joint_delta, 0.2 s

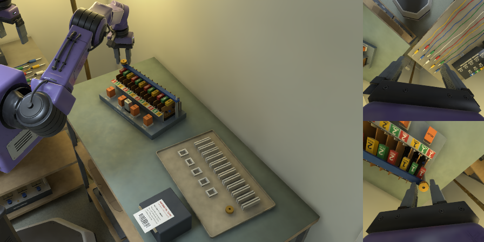R joints 116 -2 20 55 3 -76 22, 640 -128 133, 0 0 -100, -32 95 0, 33. L joints 137 53 56 114 85 102 -160, 443 217 266, 0 0 -100, 0 100 0, 94. Torso joints 745. Base. Camera -435 -858 1018, 66 29 -69, 40 -91 0

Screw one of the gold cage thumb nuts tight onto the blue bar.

R484536571500416484164500 B500500500
